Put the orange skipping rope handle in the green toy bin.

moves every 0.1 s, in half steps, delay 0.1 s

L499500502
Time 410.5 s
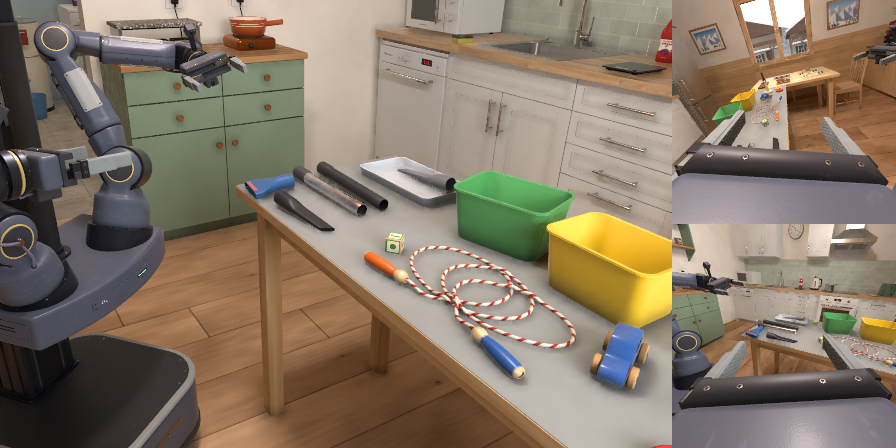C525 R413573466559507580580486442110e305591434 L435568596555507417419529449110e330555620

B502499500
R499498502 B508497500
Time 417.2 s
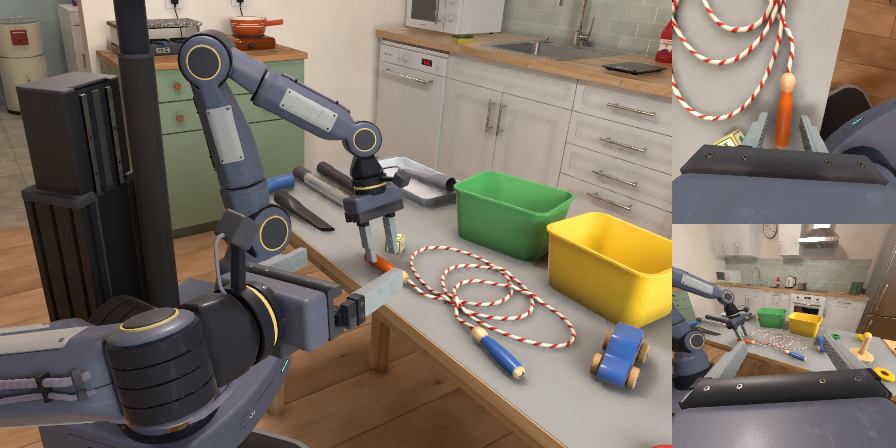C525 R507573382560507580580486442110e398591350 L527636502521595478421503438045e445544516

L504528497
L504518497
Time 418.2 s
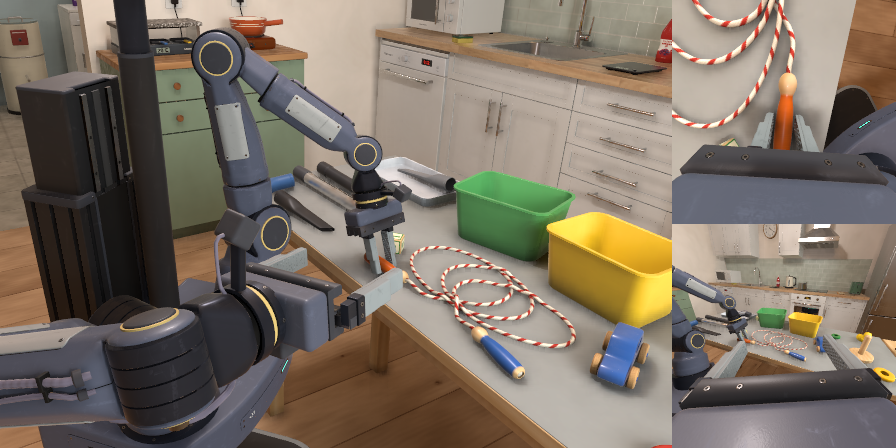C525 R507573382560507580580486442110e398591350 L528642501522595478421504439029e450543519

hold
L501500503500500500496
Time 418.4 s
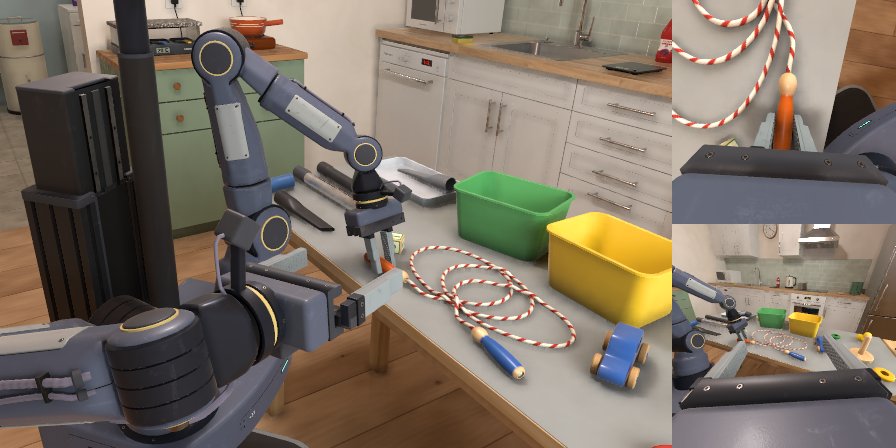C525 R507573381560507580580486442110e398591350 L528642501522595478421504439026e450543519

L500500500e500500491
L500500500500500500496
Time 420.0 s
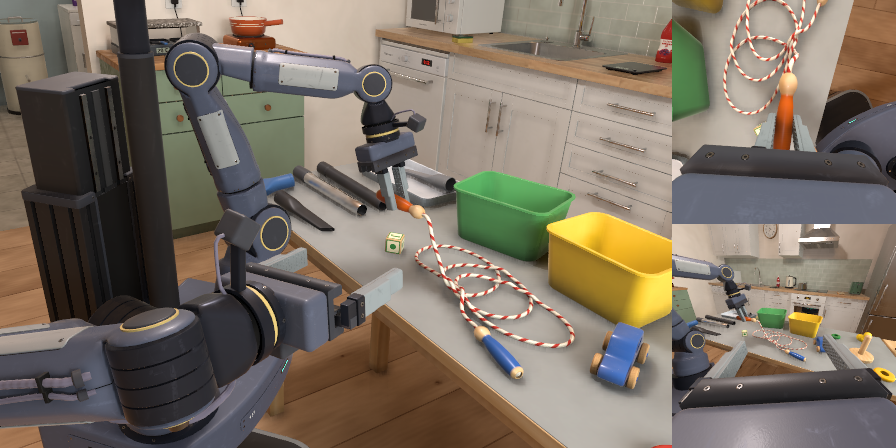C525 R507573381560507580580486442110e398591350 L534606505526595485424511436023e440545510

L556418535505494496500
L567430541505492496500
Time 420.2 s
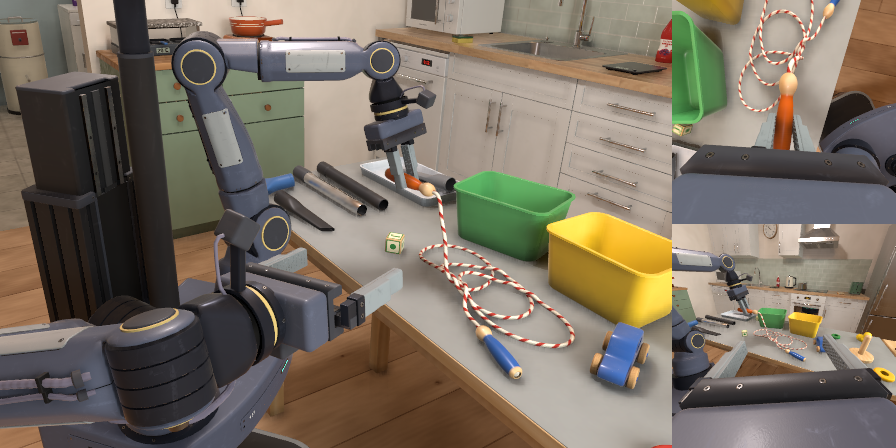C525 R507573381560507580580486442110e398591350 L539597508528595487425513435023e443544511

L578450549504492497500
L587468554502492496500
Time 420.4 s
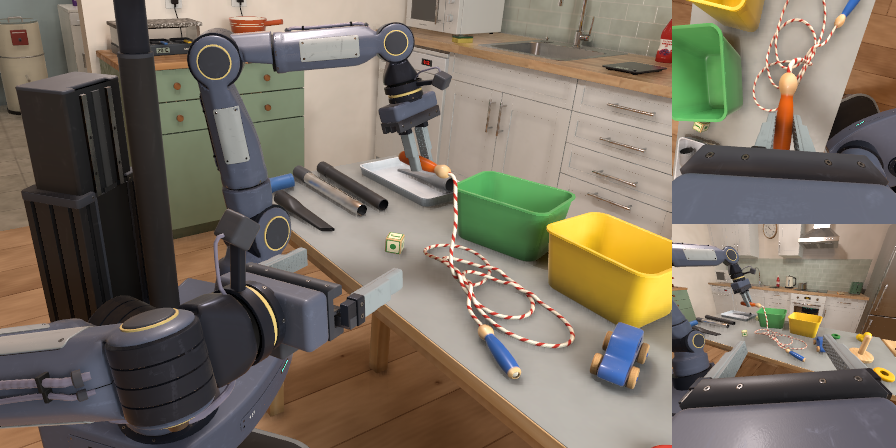C525 R507573381560507580580486442110e398591350 L546590512529595489428515433023e449543513

L591486555502494496500
L585500553502494496500
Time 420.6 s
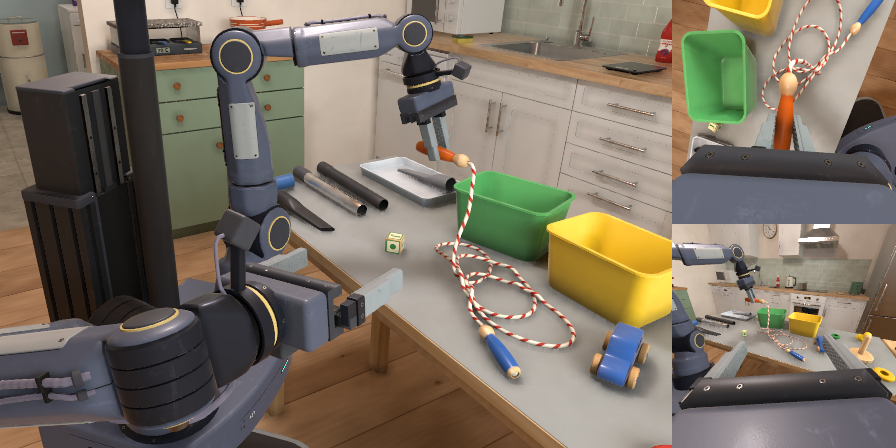C525 R507573381560507580580486442110e398591350 L553588516530595491429515431023e458542520

L573506546502494496500
L562506541502494496500e583560659
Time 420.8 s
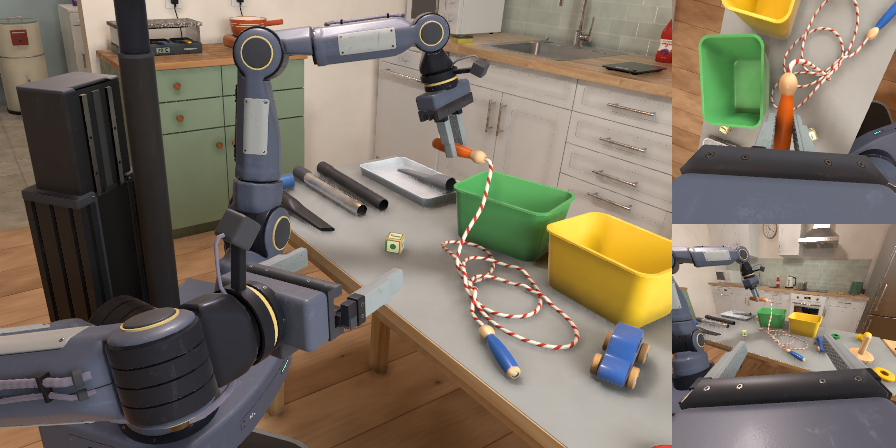C525 R507573381560507580580486442110e398591350 L564588523531595492431517430023e467543530

L558506536501496494500e578560616
L567516532502496496500e582552569
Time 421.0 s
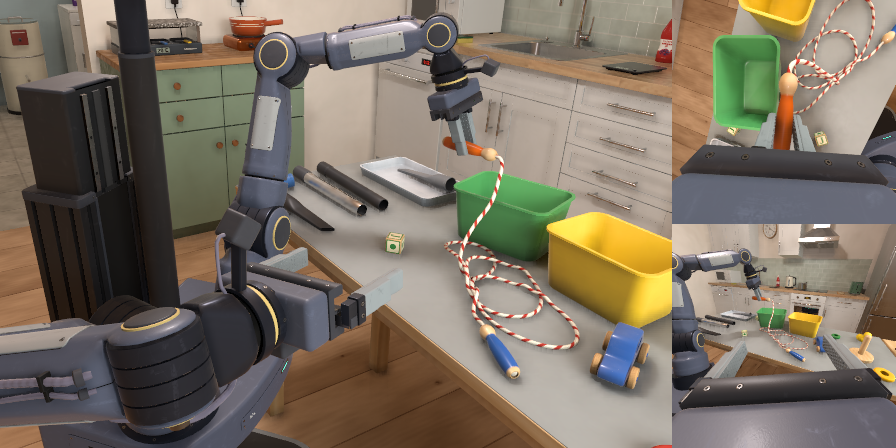C525 R507573382560507580580486442110e398591350 L570588527532594493433517428023e475549546

L578522545504492497500
L582526546501494498500
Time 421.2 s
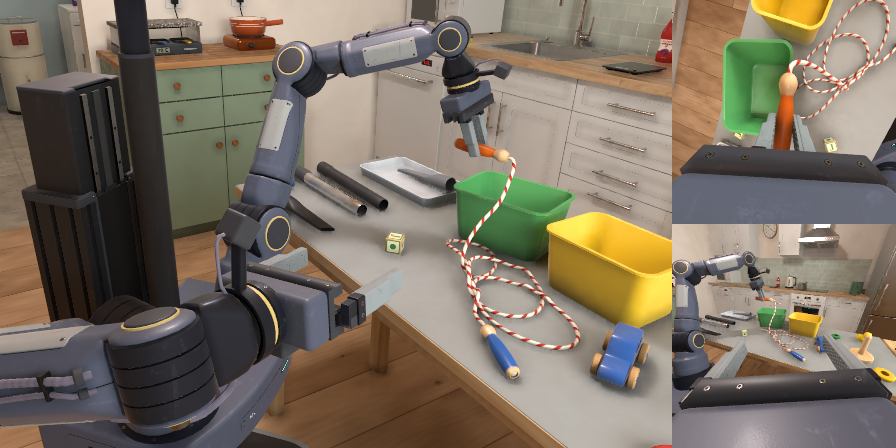C525 R507573382560507580580486442110e398591350 L577590531533594494434519427023e483555554

L577530544497498501500
L565532540495500504500
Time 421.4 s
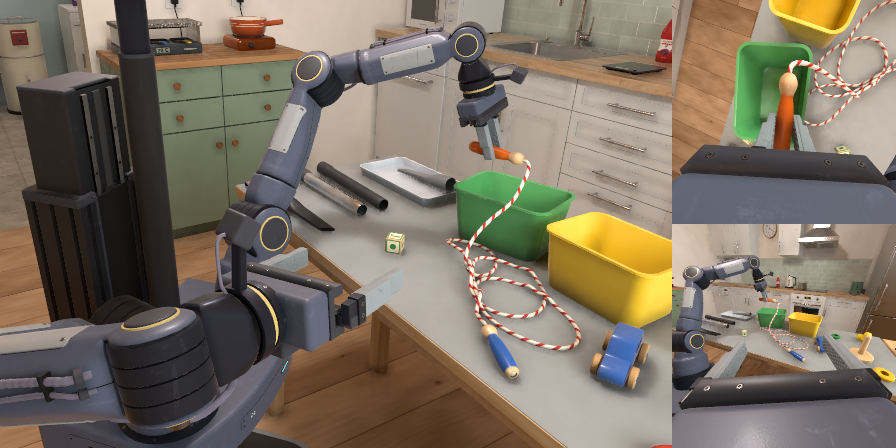C525 R507573382560507580580486442110e398591350 L586593536533594495436518426023e492560558

L552534531495500506500
L539534524495500506500
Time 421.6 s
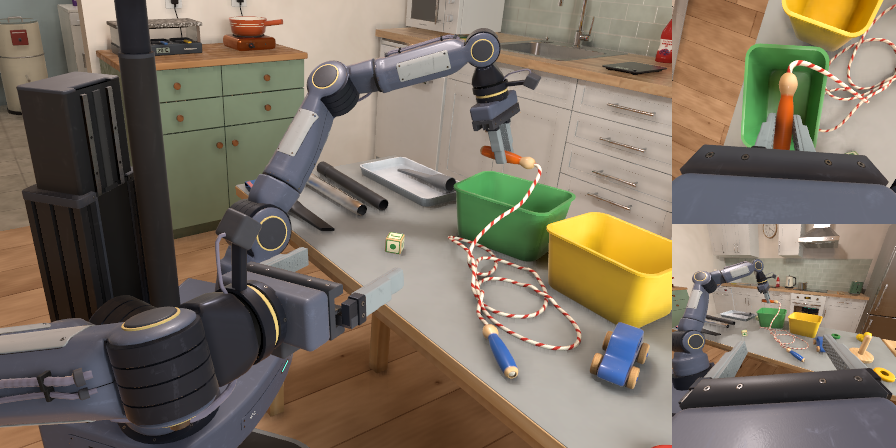C525 R507573382560507580580486442110e398591350 L593597540531595493435515426023e500565559

L531532518495500506500
L519522512495500504500
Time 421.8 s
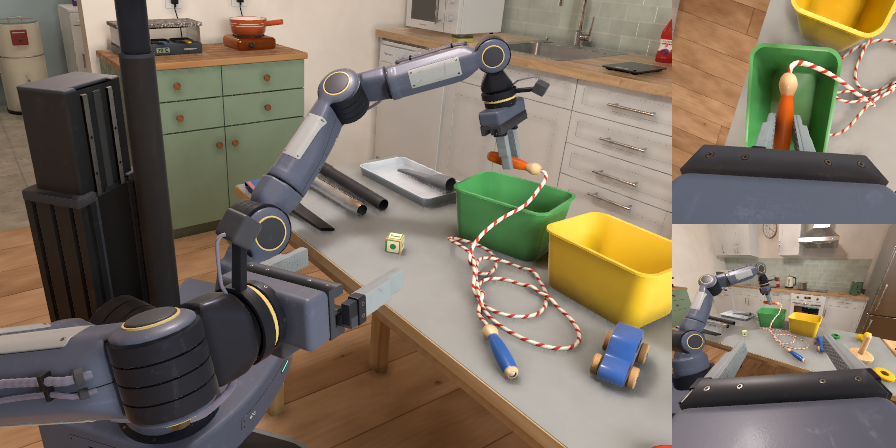C525 R507573382560507580580486442110e398591350 L596600542529595491435513425023e506569559

hold
hold
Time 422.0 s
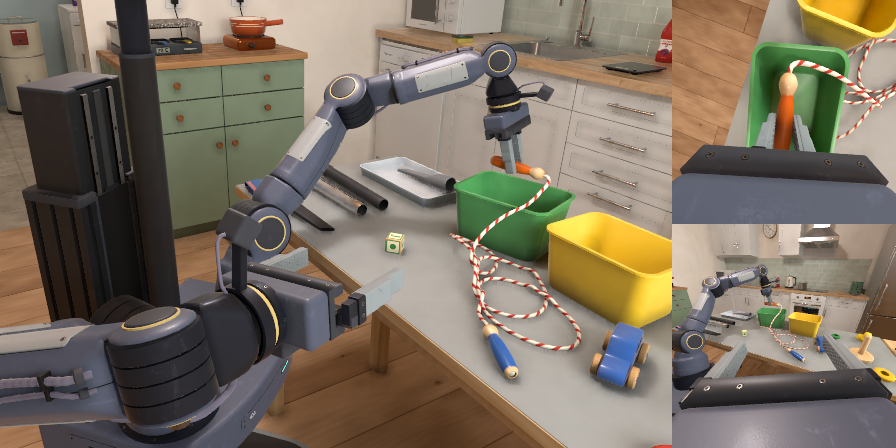C525 R507573382560507580580486442110e398591350 L598603543526596489435510425023e509571559

hold
hold
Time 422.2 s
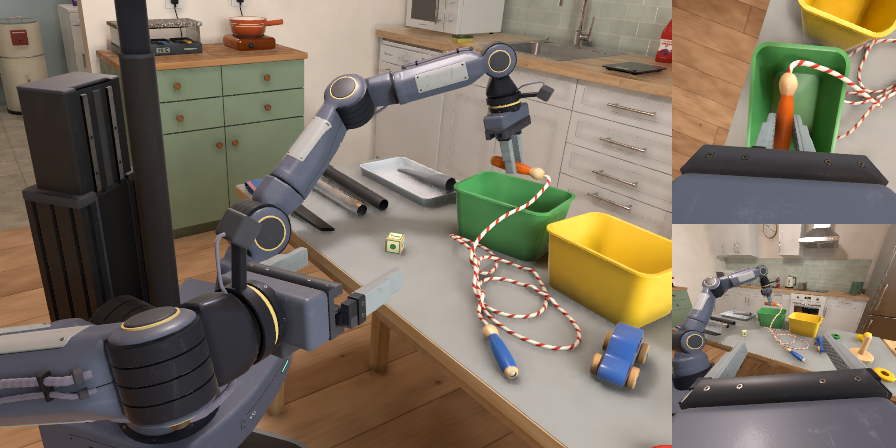C525 R507573382560507580580486442110e398591350 L598603543527596489435510425023e509572559

hold
hold
L497496501
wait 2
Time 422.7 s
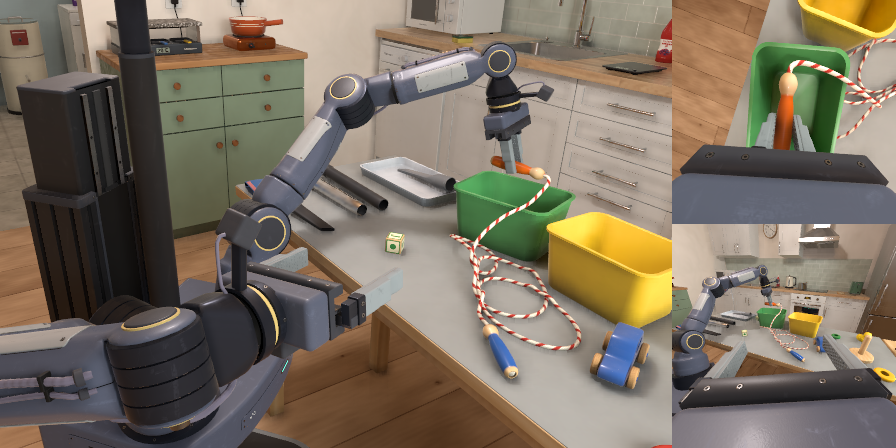C525 R507573382560507580580486442110e398591350 L598603543527596489435510425023e509572559

hold
L499522497e498508513
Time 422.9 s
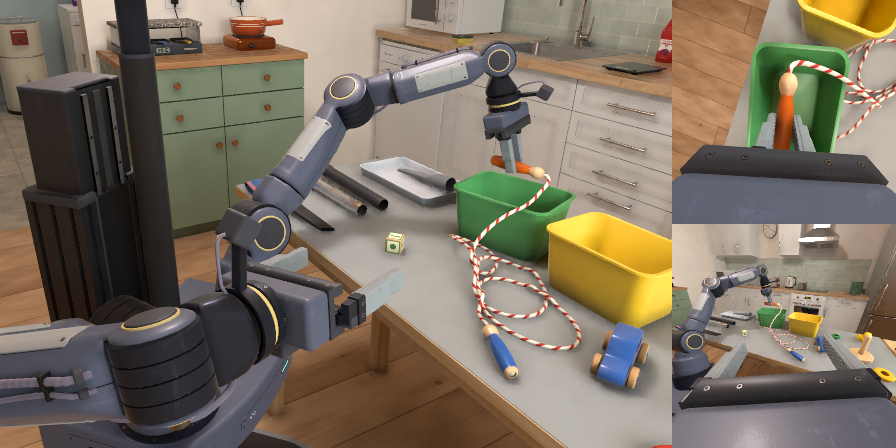C525 R507573382560507580580486442110e398591350 L598602543527596489435510425023e509571559

L500546496
L500568496
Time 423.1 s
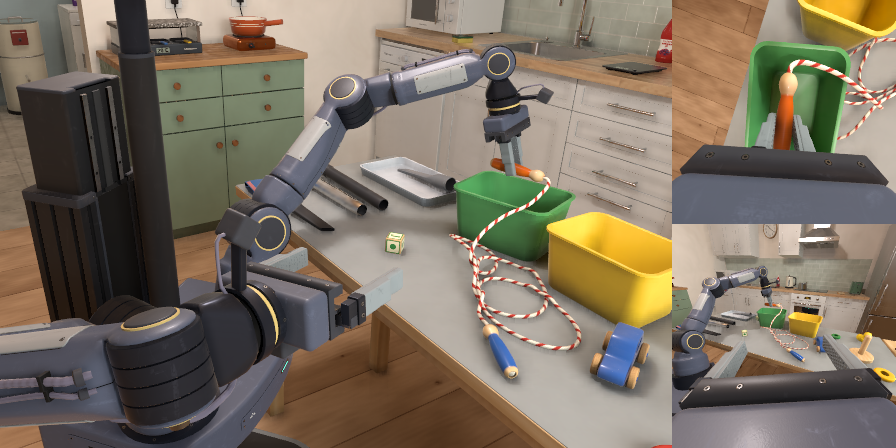C525 R507573382560507580580486442110e398591350 L598605543527596489434510425023e509572560

L500578496
L500586496e492518525
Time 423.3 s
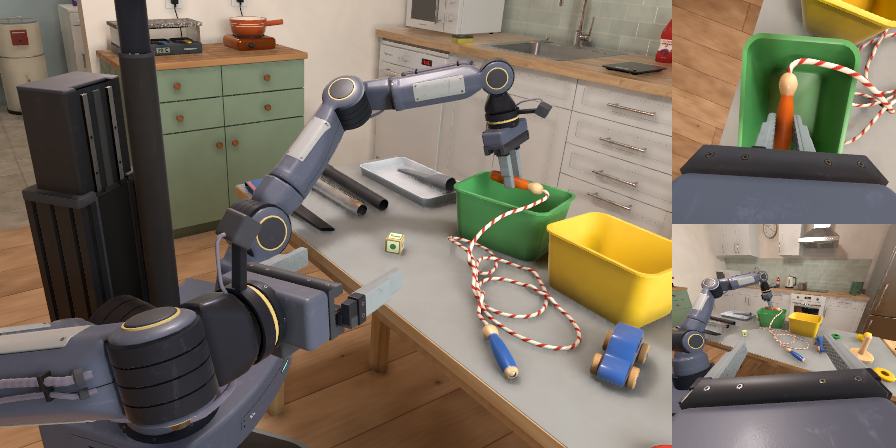C525 R507573382560507580580486442110e398591350 L599613542527596490434510425023e508573562

L499584497e496522525
L498576499e496520521
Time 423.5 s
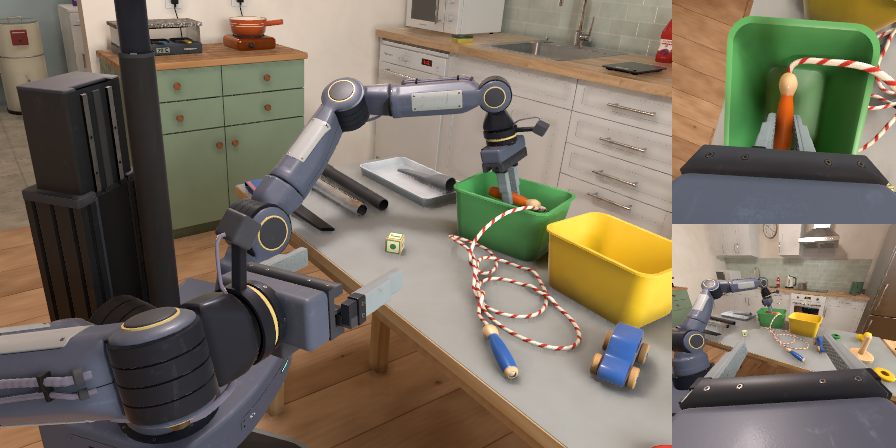C525 R507573382560507580580486442110e398591350 L599622542527596489434510425023e507575565

L498564499e499516515
L497554501e501514512
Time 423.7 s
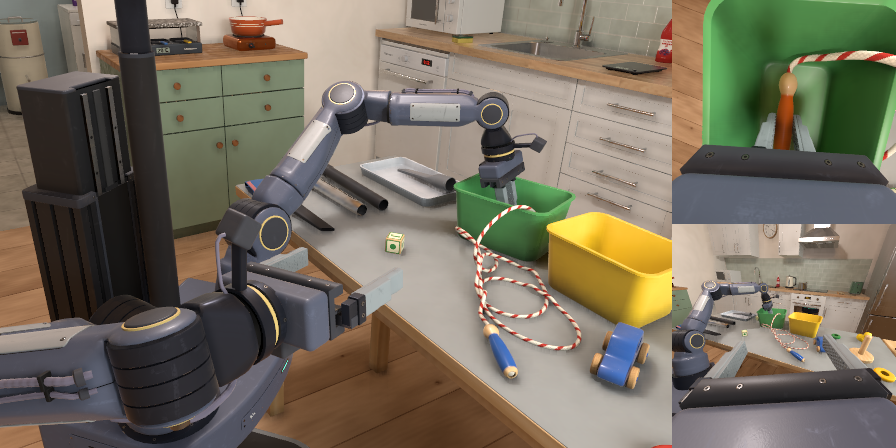C525 R507573382560507580580486442110e398591350 L599630541527596489434510425023e507577567

L499546502e500512509
L499532502501498498500e501510507
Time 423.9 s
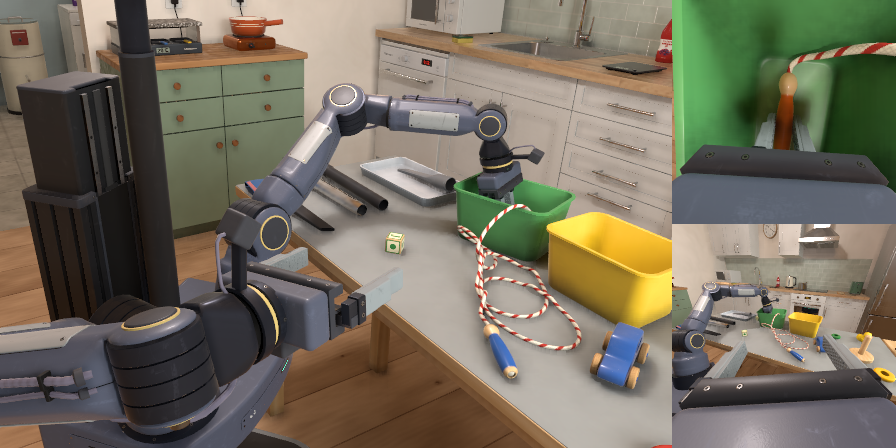C525 R507573382560507580580486442110e398591350 L599635541527596489435510425023e507578568

L500522500
L498510499
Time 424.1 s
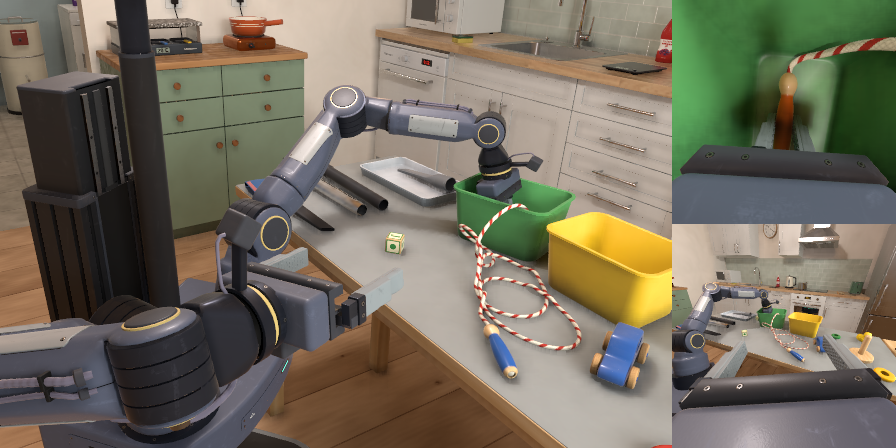C525 R507573382560507580580486442110e398591350 L599639542527596490435511425023e508579569

hold
hold
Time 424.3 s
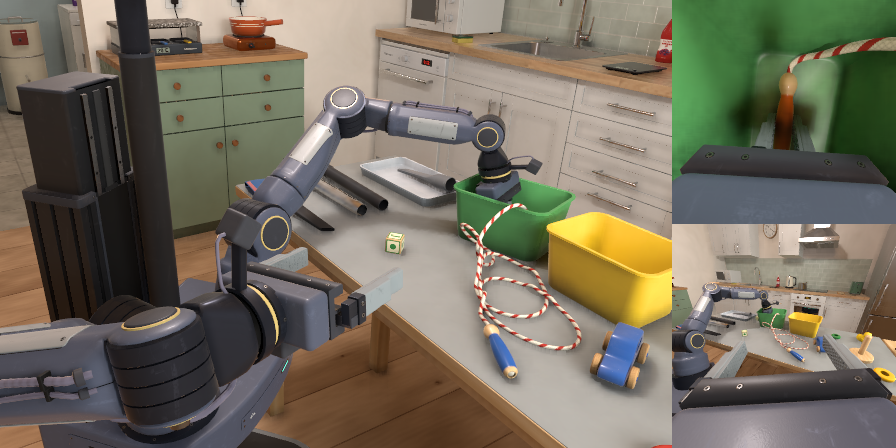C525 R507573382560507580580486442110e398591350 L599640541528596490435511425023e508580569

hold
L499498502500500500523
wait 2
L498498499
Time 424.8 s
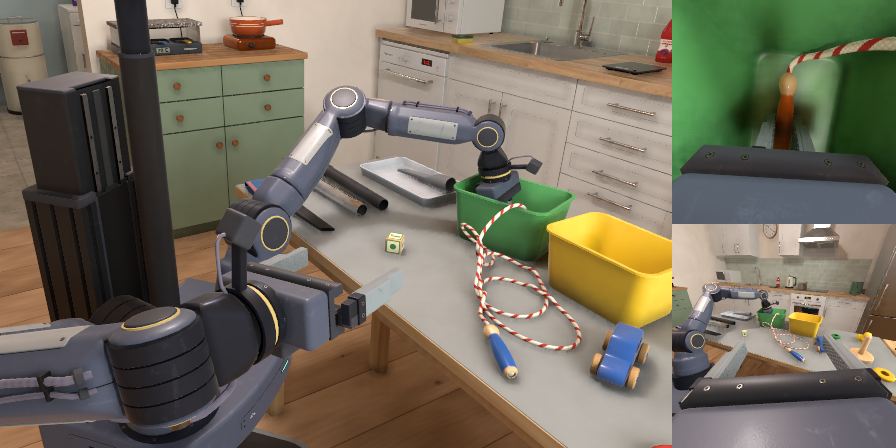C525 R507573382560507580580486442110e398591350 L599640542528596490435511425023e508580569

hold
hold
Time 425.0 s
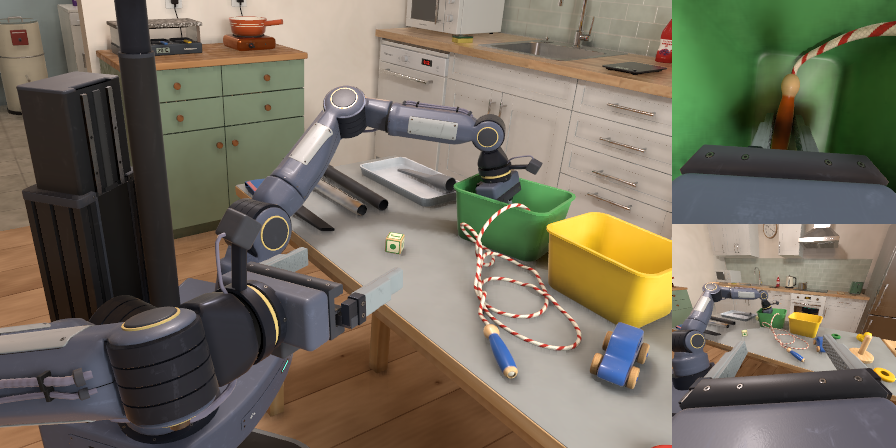C525 R507573382560507580580486442110e398591350 L599640542528596490435511425036e508580569

L497496501
L497478501
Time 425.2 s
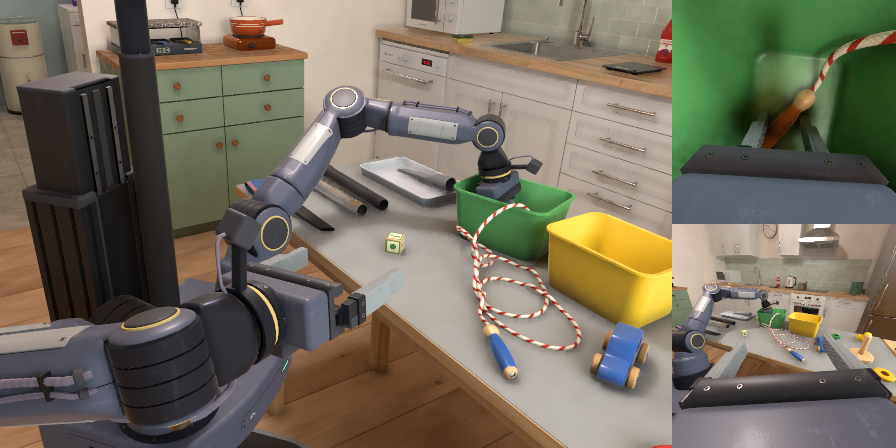C525 R507573382560507580580486442110e398591350 L599640541528596490435511425046e508580569

L499458502
L500436500
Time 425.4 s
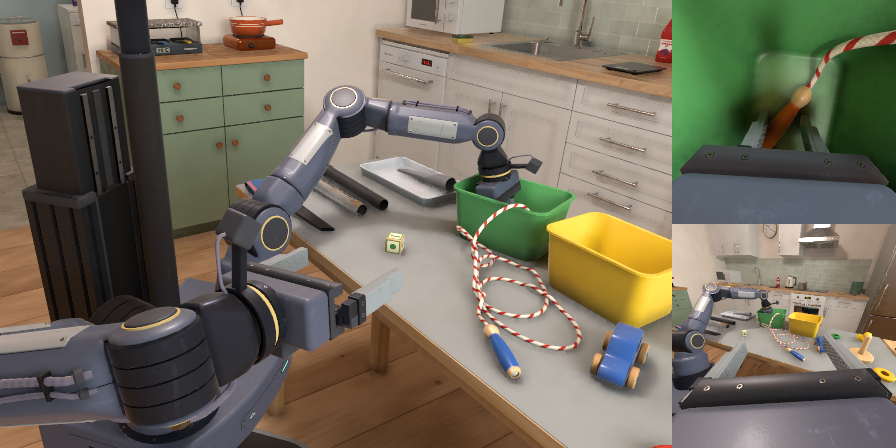C525 R507573382560507580580486442110e398591350 L599638542527596490435511425046e507579569

L500422500
L498408499e503482481
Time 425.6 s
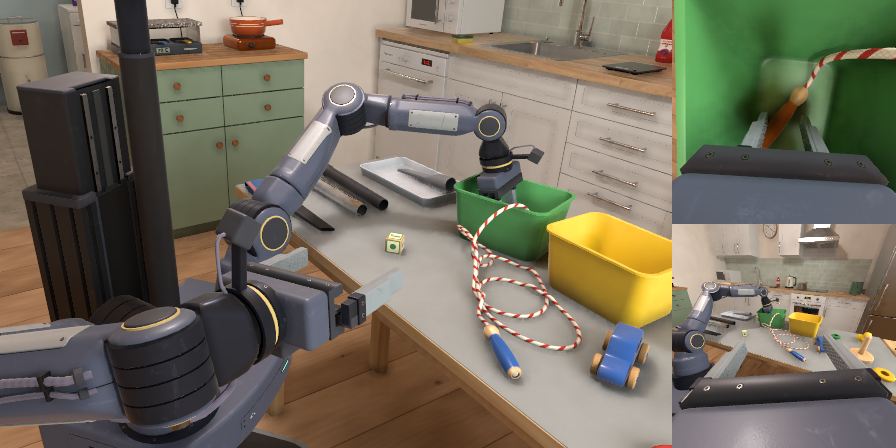C525 R507573382560507580580486442110e398591350 L599632542528596490435511425046e507577568

L497402501e506486480
L495402502
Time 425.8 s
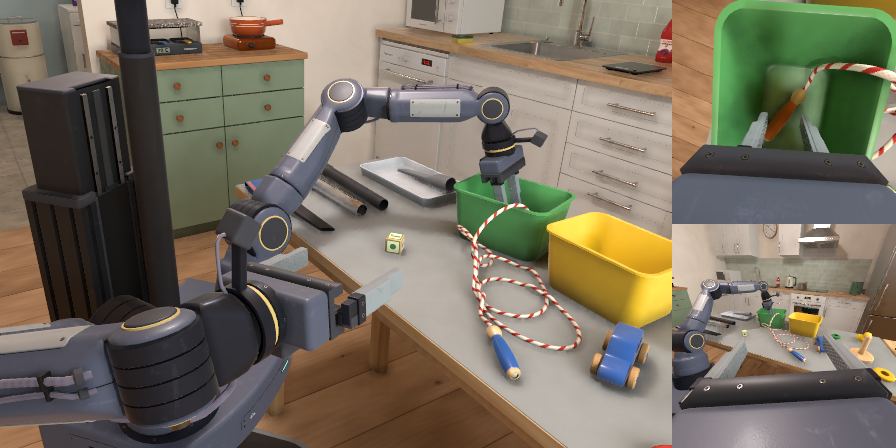C525 R507573382560507580580486442110e398591350 L599623541528596490435511425046e507575565

L489400499
L477406497503500499500
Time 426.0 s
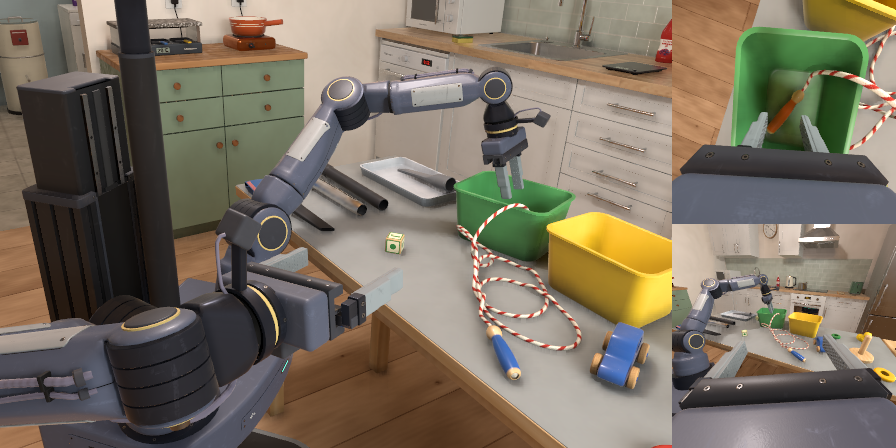C525 R507573382560507580580486442110e398591350 L599613542528596490435511425046e507573563

L464418495505498496500
L456430493508498493500e457464492
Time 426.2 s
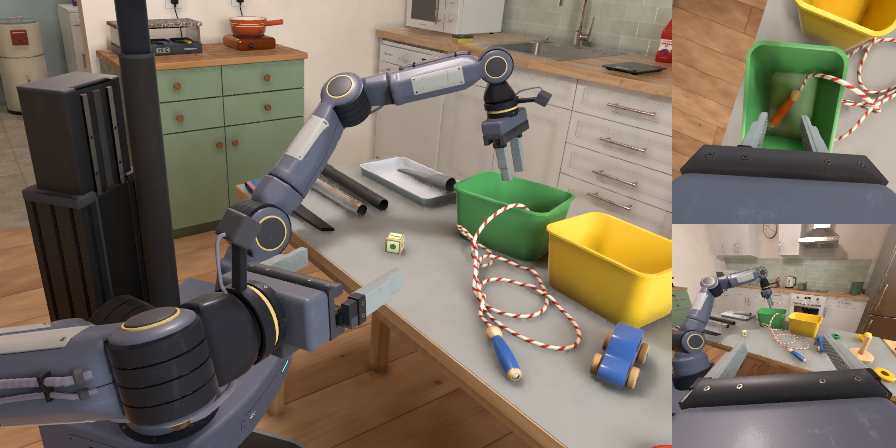C525 R507573382560507580580486442110e398591350 L597603541528596490435511425046e507570560

L452446493508498493500
L454458494507498495500
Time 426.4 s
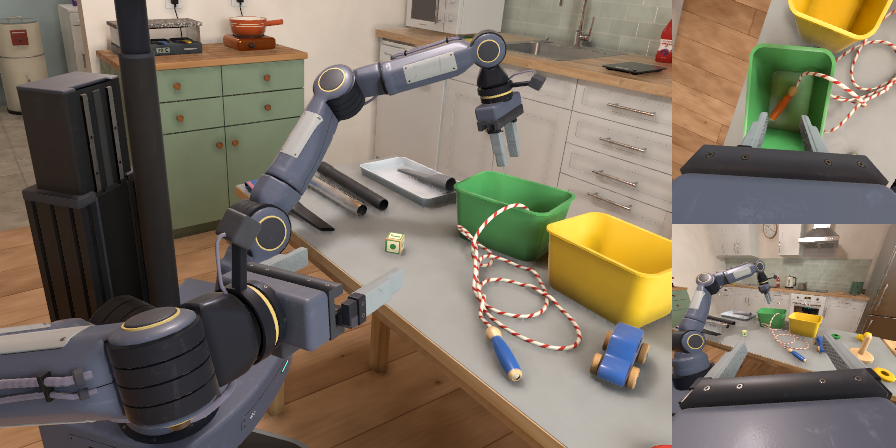C525 R507573382560507580580486442110e398591350 L592595540530595493436515424046e502566559

L460468495505498496500
L475480496504498497500
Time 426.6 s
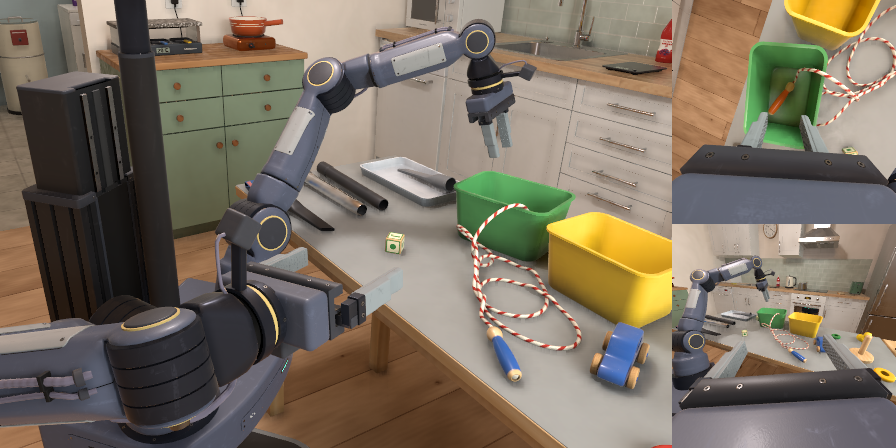C525 R507573382559507580580486442110e398591350 L588591540533594496437518424046e497562558

hold
hold
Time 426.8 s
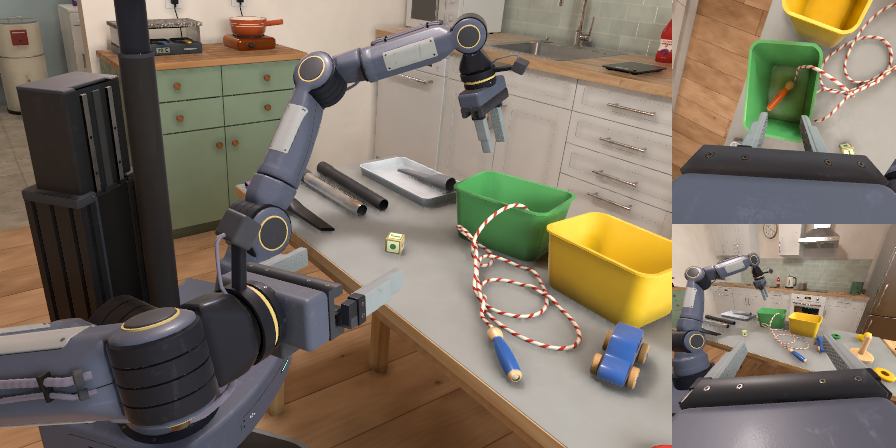C525 R507573382559507580580486442110e398591350 L585588539534594497438520424046e493560557

L499498502
hold
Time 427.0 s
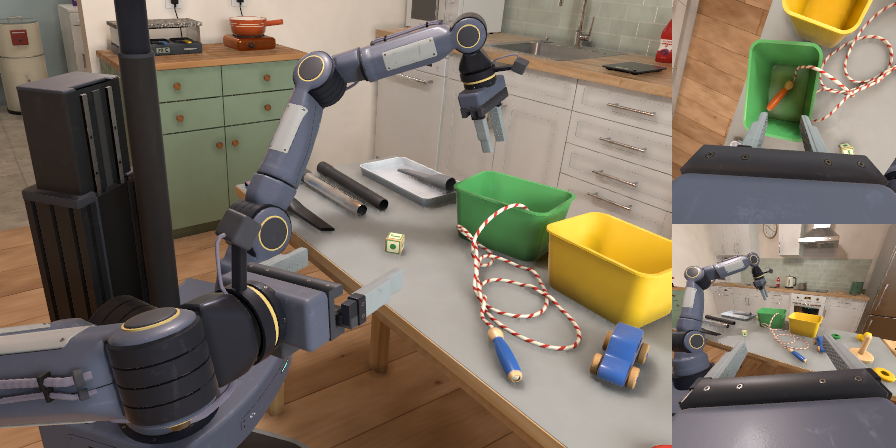C525 R507573382560507580580486442110e398591350 L585588539534594498438520424046e493560557

hold
hold
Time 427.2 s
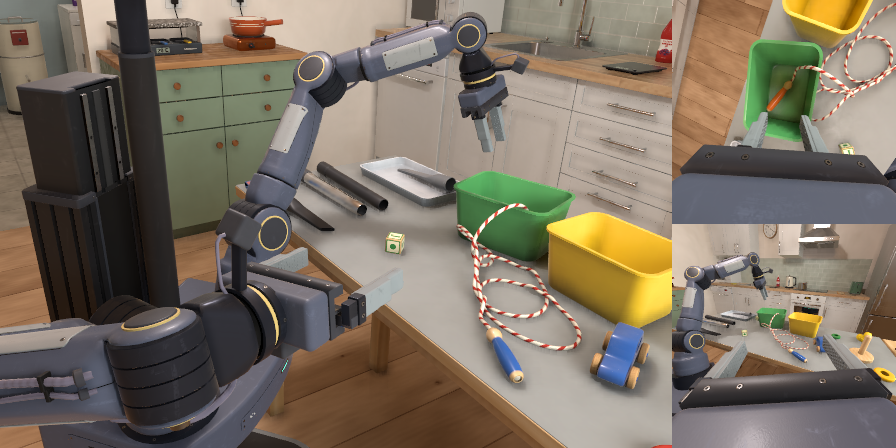C525 R507573382560507580580486442110e398591350 L585588539534594498438520424046e494560557

hold
hold
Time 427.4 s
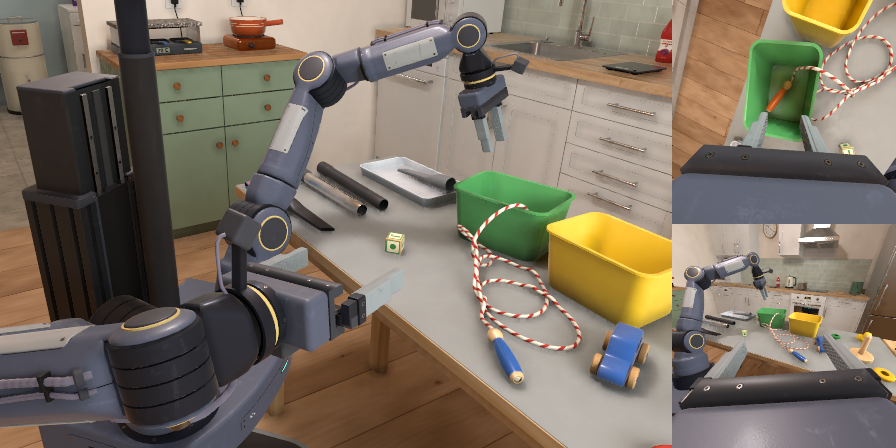C525 R507573382560507580580486442110e398591350 L585588539534594498438520424046e494560557

hold
hold
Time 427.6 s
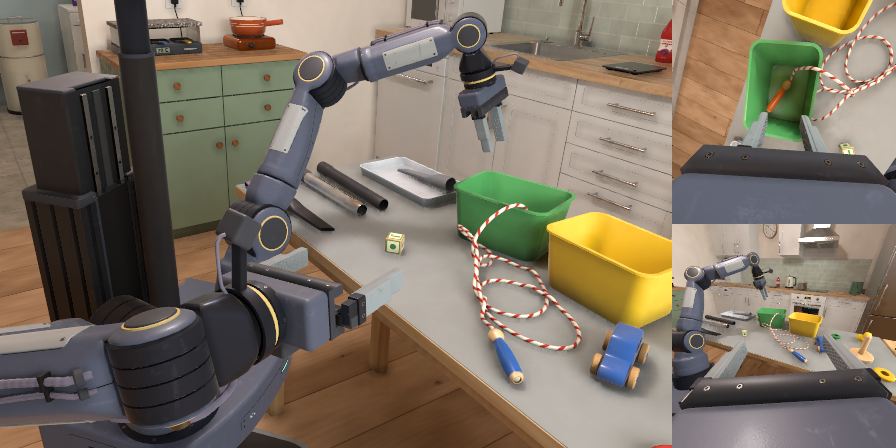C525 R507573382560507580580486442110e398591350 L585588539534594498438520424046e494560557

hold
hold
